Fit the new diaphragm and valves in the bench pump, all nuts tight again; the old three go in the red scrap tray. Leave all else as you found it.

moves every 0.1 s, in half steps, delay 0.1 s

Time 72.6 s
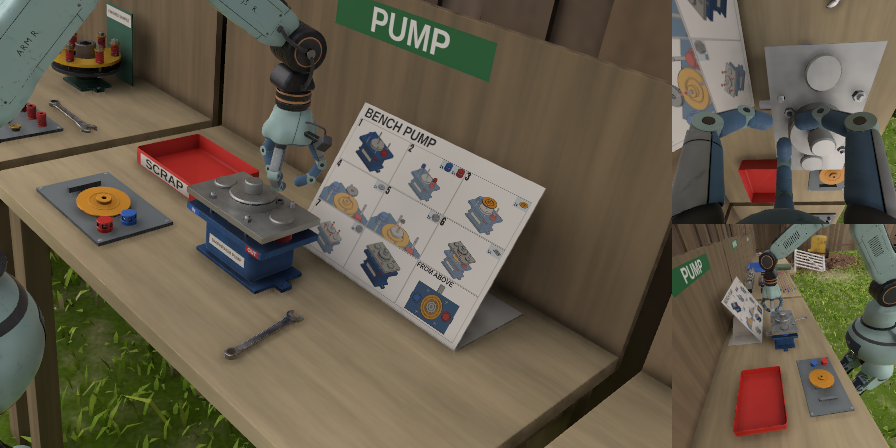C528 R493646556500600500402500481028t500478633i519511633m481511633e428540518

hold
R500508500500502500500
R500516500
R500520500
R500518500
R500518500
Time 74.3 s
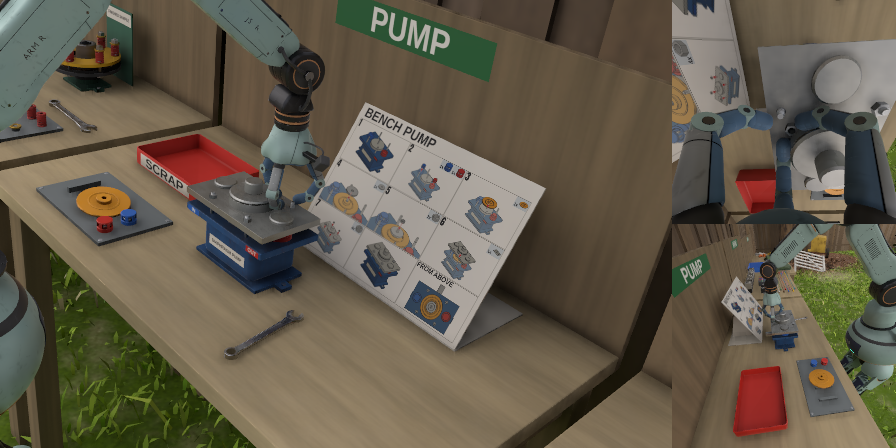C528 R493655556500600500402500482028t500478632i519511632m481511632e431543520

R500502500
R500504500
Ri501501500m501500500
hold
Rm501501500
hold
Rt500505500i496498500m504498500
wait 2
Rt500503500i496498500m504498500
Rt500503501i496498501m504498501
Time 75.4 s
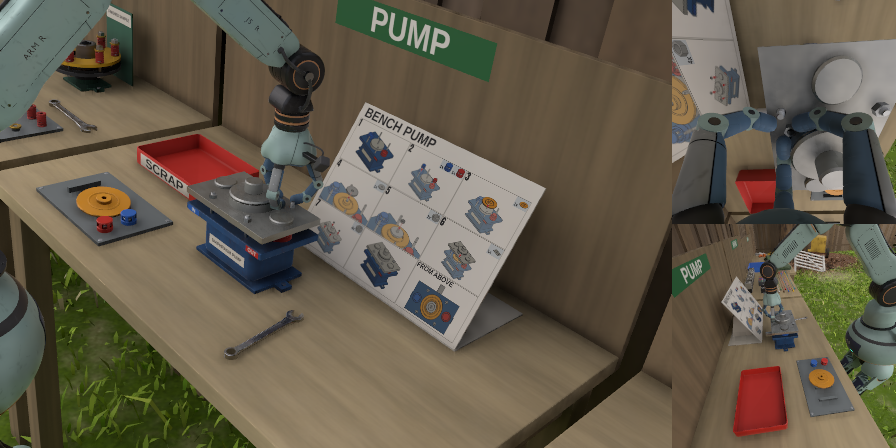C528 R493655556500600500402500482019t500483632i515509632m485509632e431543520

hold
Rt500504500i499499500m501499500
Rt500504500i501501500m499501500
R500504500t500505500
Rt500504500
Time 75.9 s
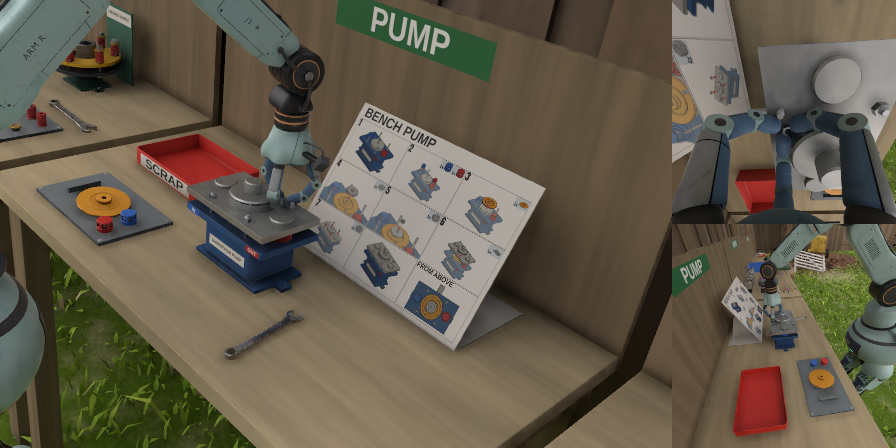C528 R493655556500600500402500482012t500490632i514508632m486508632e431543520

Rt500504500
Rt500504500
Rt500504500
Rt500500499i498499499m502499499
Rt500501498i495498497m505498497
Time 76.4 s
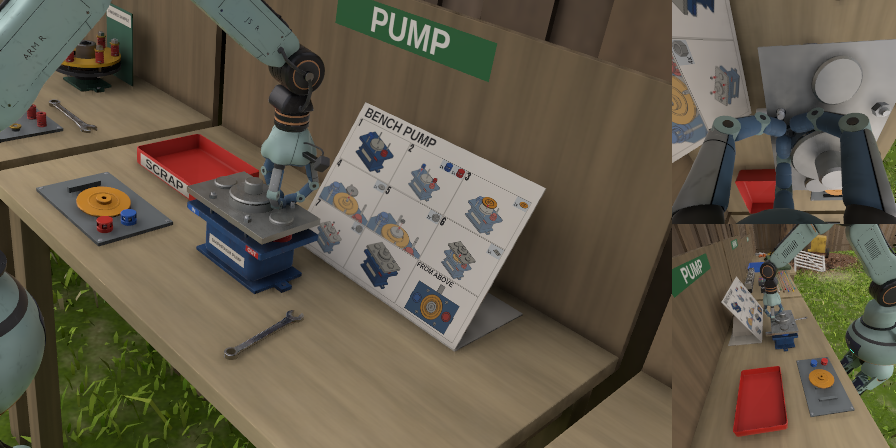C528 R493655556500600500402500482009t500494632i514508632m486508632e431543520

hold
Rt500502499i495498498m505498498
hold
hold
R504500502
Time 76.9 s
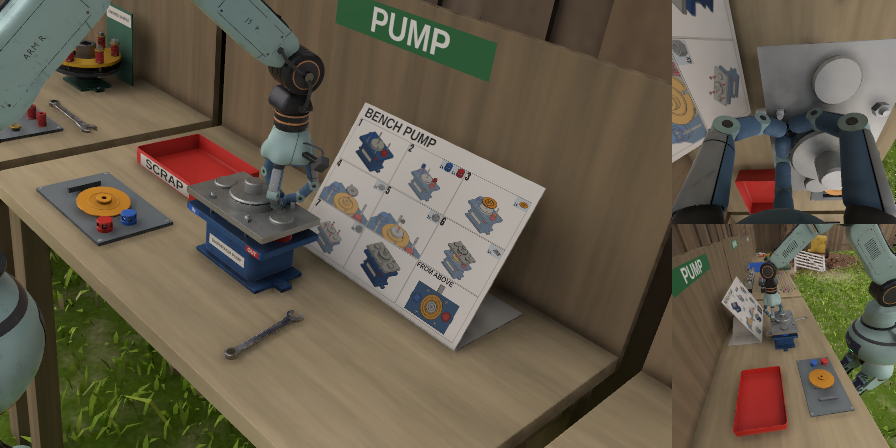C528 R493655556500600500402500482008t500494631i514507632m487506632e431543520

R506500501
R508500501
R508500501m505500498
hold
hold
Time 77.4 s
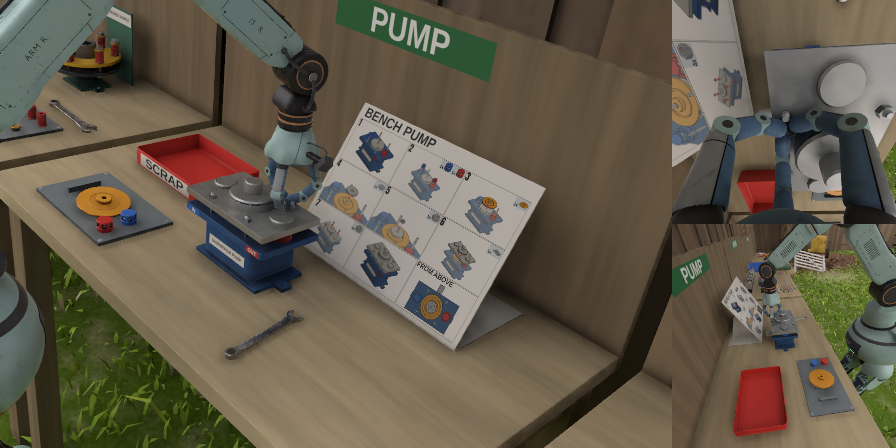C528 R495655556500600500402500482008t500495631i514507632m487506632e432544520

hold
Rt500501500i497499499m502500499
Rt500499500i499500500m500499500
Rt500498500i502501500m498501500
R500502500t500495500i504502500m496502500
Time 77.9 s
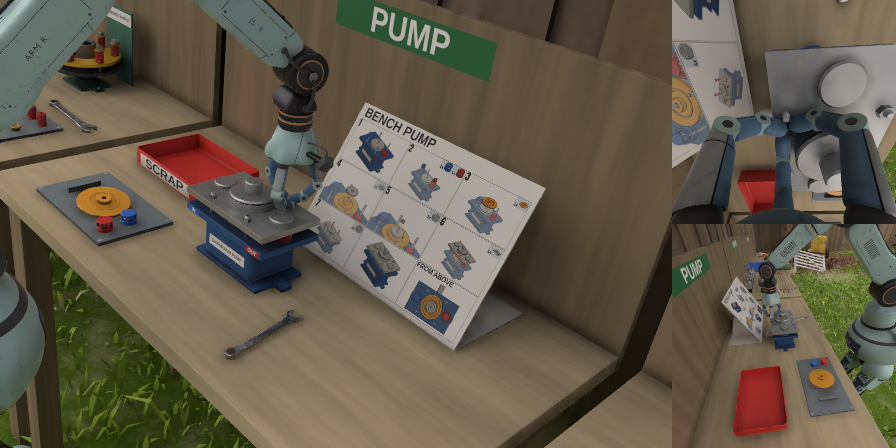C528 R495655556500600500402500482009t500493631i514507632m486506632e432544520

Rt500488500i508505500m493505500
Rt500488501i508505501m493506501
Ri508505501m493506501
Ri506504501
R498500500m496503501
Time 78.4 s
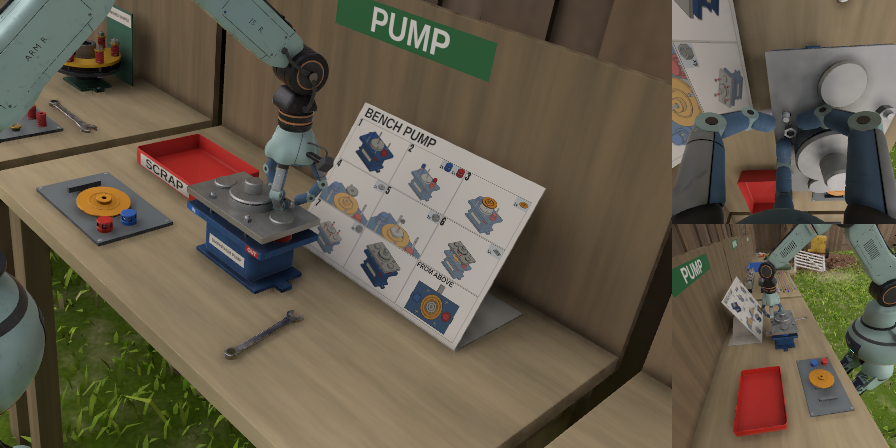C528 R495655556500600500402500482031t500481632i523513632m478512632e432544520

R496498498
R494498497
R494500497i498499500m501500500
R496502498i494497500m505497500
R498504500i493496500m506496500
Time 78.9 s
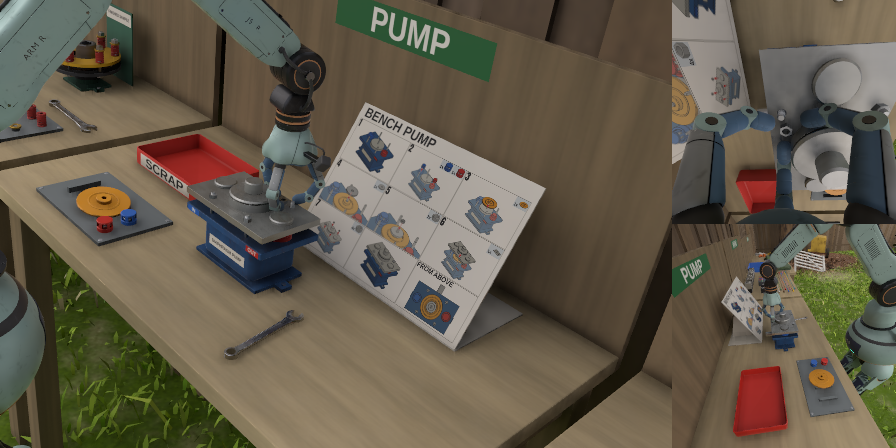C528 R494655555500600500402500482032t500480632i523513632m478513633e431543520

Rm506496500
Ri496498500m505497500
hold
Rt500499500
Rt500501499i497498498m503499498
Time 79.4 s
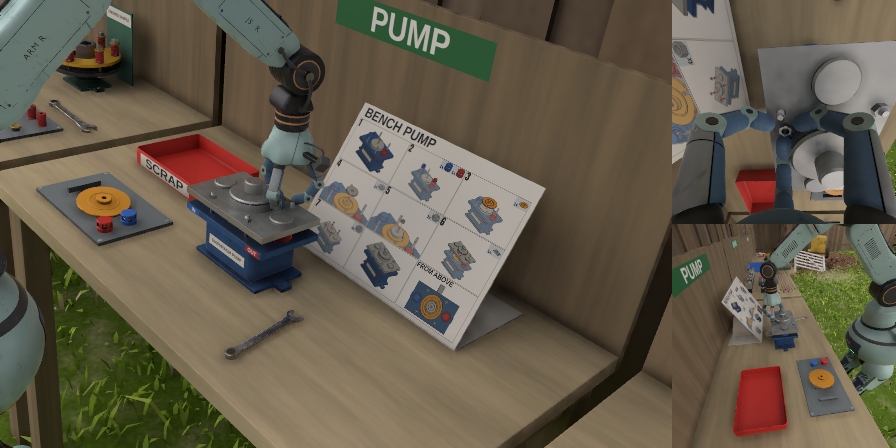C528 R493655555500600500402500482022t500480632i516510632m485508632e431543520

Rt500504498i494496497m506497497
Rt500507496i491494494m509495494
Rt500506497i493496496m507496496
Rt500505498i494497497m507497497
Rt500502500i498499500m503499499
Rt500502500i498498500m504499499
